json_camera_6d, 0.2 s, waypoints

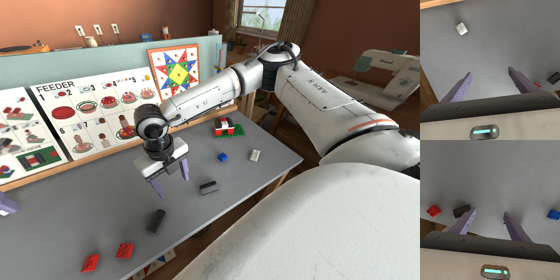R -120 149 481, 1 72 69, 73 -48 48, 82. L -520 177 320, 0 72 69, 86 -35 37, 106. Base. Head -37 44. Camera 513, 0 -72 -69
{"right": {"position": [-0.120, 0.149, 0.481], "rotation": [-0.678, -0.502, 0.536, 0.735, -0.475, 0.484], "gripper": 0.082}, "left": {"position": [-0.520, 0.177, 0.320], "rotation": [-0.508, -0.595, 0.623, 0.861, -0.350, 0.368], "gripper": 0.106}, "base": [0.000, 0.000, 0.000], "head": [-0.648, 0.761]}

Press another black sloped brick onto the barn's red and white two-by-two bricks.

{"right": {"position": [-0.165, 0.216, 0.440], "rotation": [-0.932, -0.249, 0.264, 0.363, -0.638, 0.680], "gripper": 0.082}, "left": {"position": [-0.520, 0.176, 0.320], "rotation": [-0.511, -0.592, 0.623, 0.859, -0.356, 0.367], "gripper": 0.106}, "base": [0.000, 0.000, 0.000], "head": [-0.648, 0.761]}
